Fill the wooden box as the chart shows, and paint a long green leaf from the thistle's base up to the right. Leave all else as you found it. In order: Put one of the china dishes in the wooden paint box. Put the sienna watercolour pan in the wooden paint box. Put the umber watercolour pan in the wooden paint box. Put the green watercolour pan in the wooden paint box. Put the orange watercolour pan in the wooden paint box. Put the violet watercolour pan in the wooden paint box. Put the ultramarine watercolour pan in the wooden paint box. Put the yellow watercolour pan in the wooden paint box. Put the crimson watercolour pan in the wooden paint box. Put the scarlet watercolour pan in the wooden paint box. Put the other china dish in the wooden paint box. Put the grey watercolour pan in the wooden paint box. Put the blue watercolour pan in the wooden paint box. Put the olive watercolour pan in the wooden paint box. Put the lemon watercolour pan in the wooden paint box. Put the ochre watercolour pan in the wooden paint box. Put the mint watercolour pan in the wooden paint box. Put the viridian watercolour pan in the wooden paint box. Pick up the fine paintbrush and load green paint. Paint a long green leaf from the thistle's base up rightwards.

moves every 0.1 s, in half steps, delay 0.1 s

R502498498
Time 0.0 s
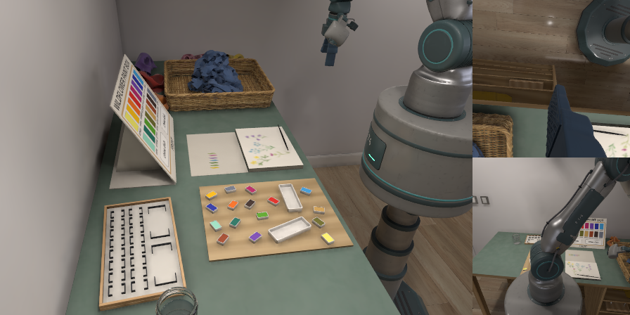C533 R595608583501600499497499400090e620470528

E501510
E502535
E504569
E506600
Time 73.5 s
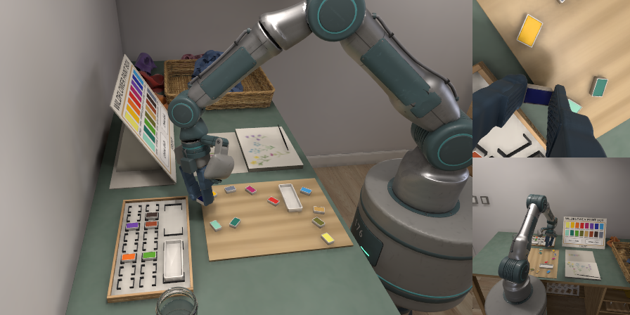C533 R487652432520597487581476447028e550531436

R392500479502444503500
R390500479501442506500
R396500481501444506500
R416502485501456504500
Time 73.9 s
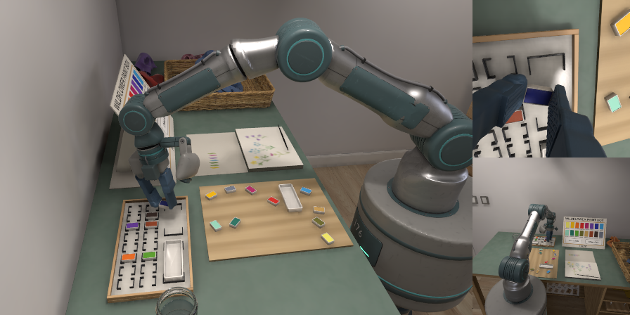C533 R464652428523597496596477485028e537552431

R433502488501466504500
R453510493500474504500
R476524495500484502500
R494522498
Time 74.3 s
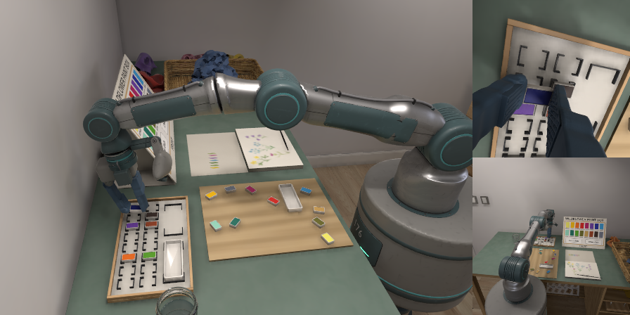C533 R448653426521598503597479512028e529577427

R502510500500498502500
hold
hold
hold
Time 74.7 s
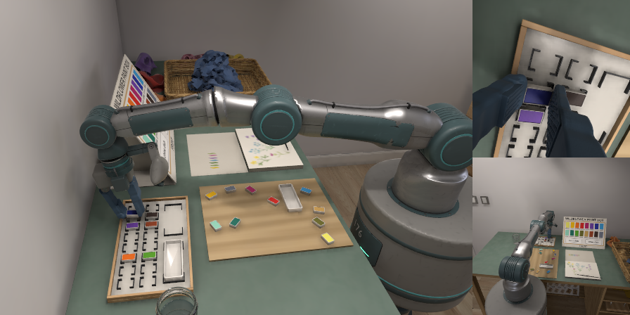C533 R446657426520598503597479515028e528583427

hold
R508502498
R510506498
R508506498
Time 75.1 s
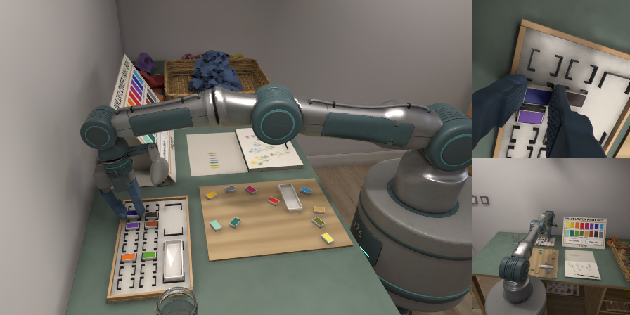C533 R446657426520598503597479514028e528583427

R506506500
hold
hold
hold
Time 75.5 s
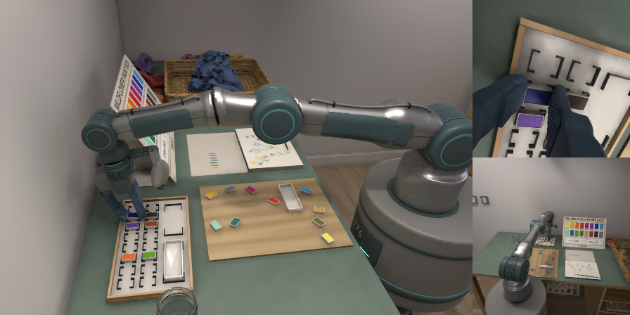C533 R446659426520598503597479514028e528582427

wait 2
R506498498500502500510
hold
R508490500500500500500
R506478500
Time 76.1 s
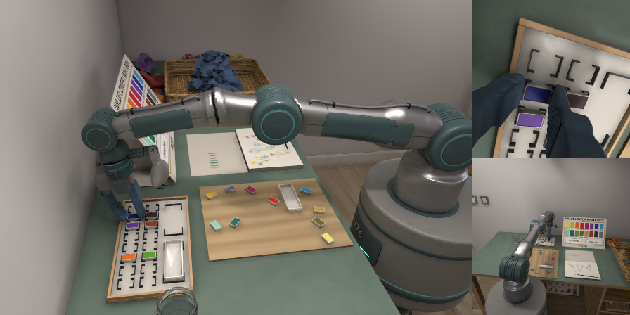C533 R446658426520598503597480514036e528583427

R516476506500496498500
R534466515500490500492
R555468528500482500500
R574482539500474498500
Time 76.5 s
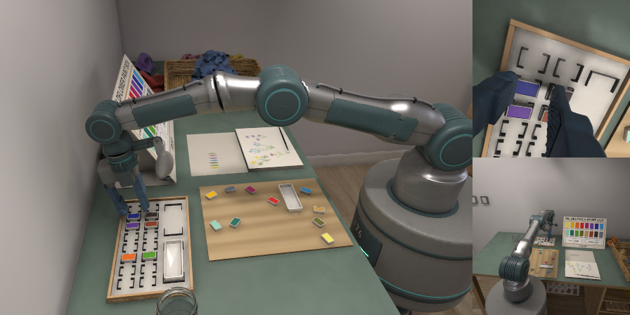C533 R451653428520598504596479519038e530572428

R586494547502470498500
R595496553502466498500
R601496554503464497500
R602498556504464495500
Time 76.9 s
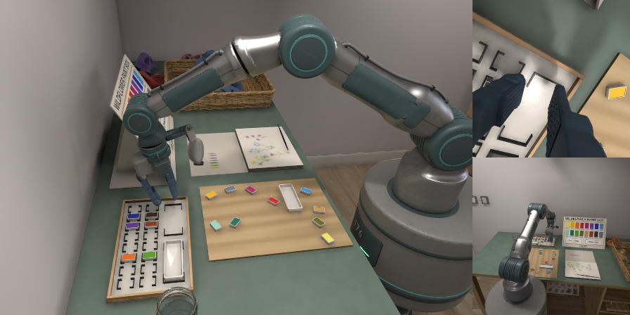C533 R469652438520598509589478541030e540546431

R599500555503466497500
R591500550502468496500
R578504542502472496500
R548516528502482497500
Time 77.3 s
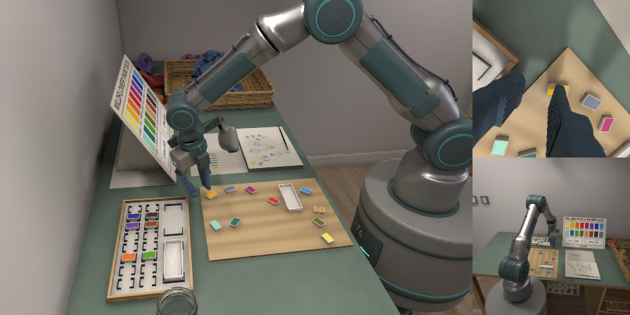C533 R489652450518597515575476562030e551531435

R523522512501492498500
R508516503
hold
hold
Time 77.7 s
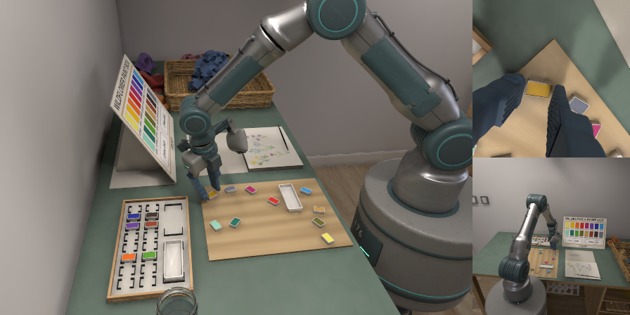C533 R494656452518597516571476566030e552529436

hold
hold
R503498499500500500504
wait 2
R501496498
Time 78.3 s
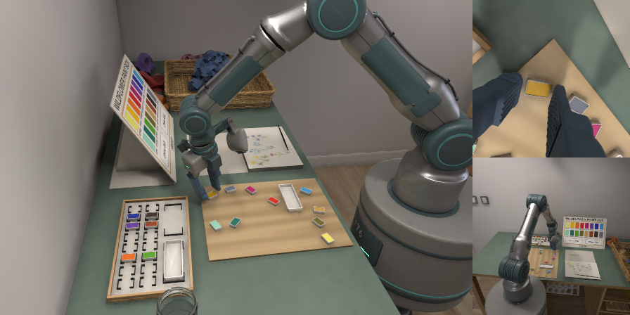C533 R494656452518597516571475566034e552529436

R503498499
R508506503
R511516505
R509518504
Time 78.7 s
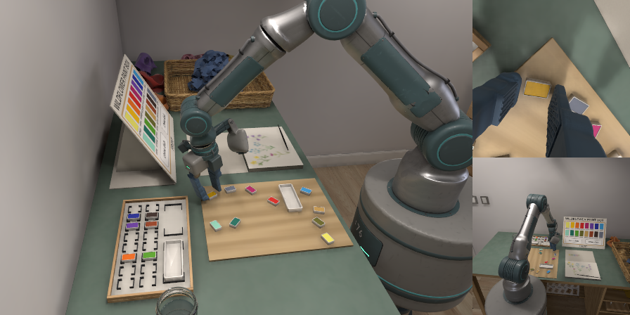C533 R494658453518597516571475566034e552529437

R504516501
R503508499503500499500
hold
hold
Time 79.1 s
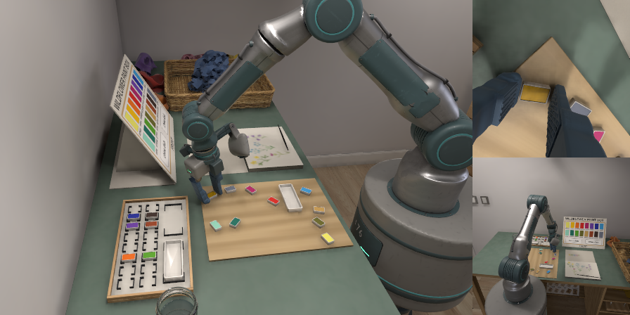C533 R495660453518597517571475566034e551530437

R503500499500500500491
hold
hold
hold
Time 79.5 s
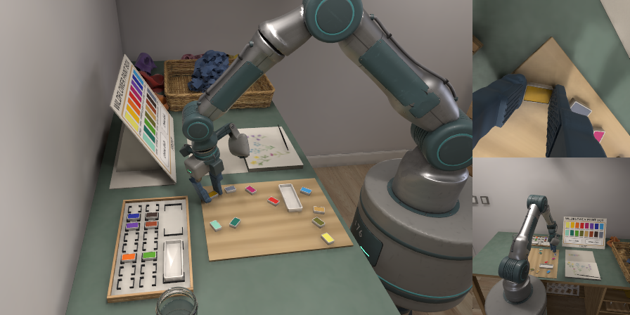C533 R495660453518597517571475566028e551530437

R503496499
R503484499
R498470496
R489458480500504500500
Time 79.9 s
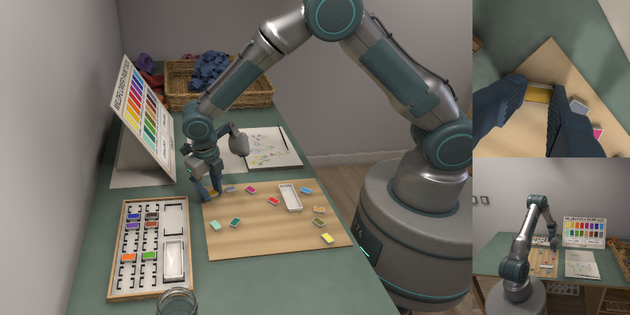C533 R495659453518597517571475566028e551530437

R478458458500510500500
R462474428499518502500
R449490406497522501500
R442498397497524501500
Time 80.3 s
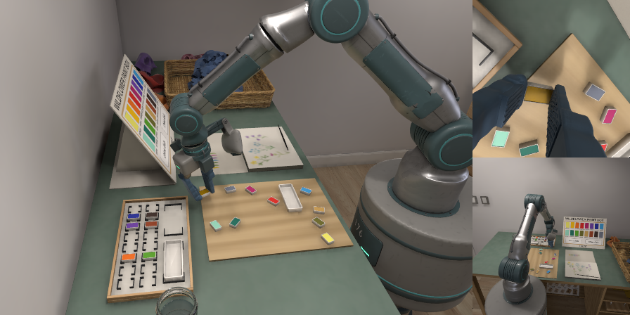C533 R488652442519597515577475558028e552529433

R442500397498524504500
R442500397498524504500
R443498398497526503500
R441498399497526503500
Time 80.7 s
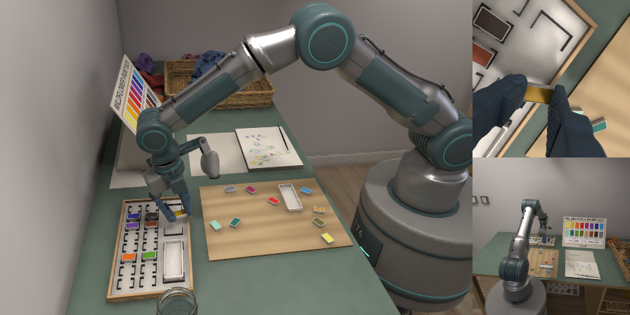C533 R475652420521597512587476543028e545539423

R442498400497524503500
R442500398498524501500
R444500402498524502500
R450502414497520504500
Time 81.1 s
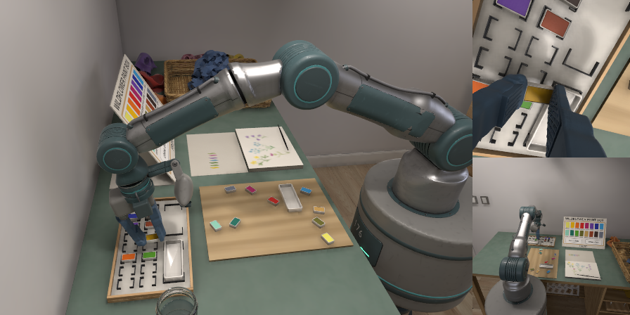C533 R462652398522597507594477526028e537555413

R457502428498518504500
R469508447498514502500
R484522469498508502500
R497524488
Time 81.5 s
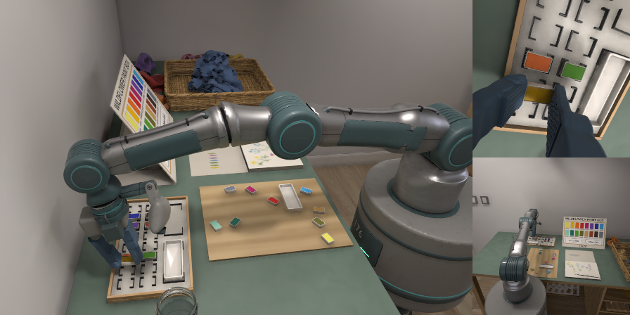C533 R453654384521598504596479515028e532578406

R502510498500502502500
hold
hold
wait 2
R506500504500498500500
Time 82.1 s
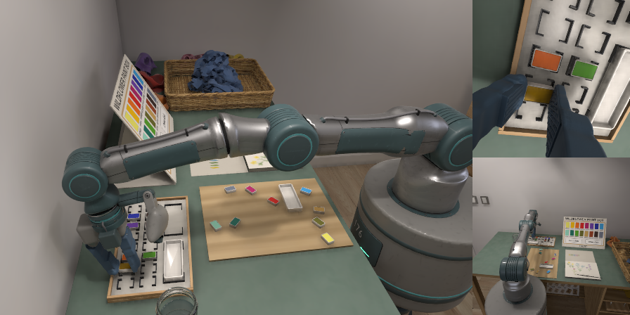C533 R452657383520598503597479514028e531584405

R506504506
R508506504500498500500
R508506504
hold
